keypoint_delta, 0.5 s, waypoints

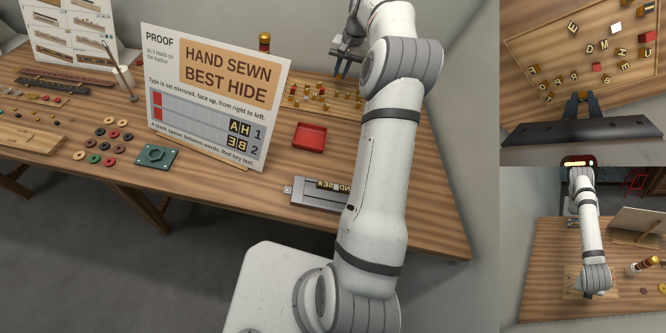R 326 462 718, 5 99 9, -87 0 50, 17. Base. Camera 541, 0 83 56, 100 0 0

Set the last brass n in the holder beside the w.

R423499316492500481529501497
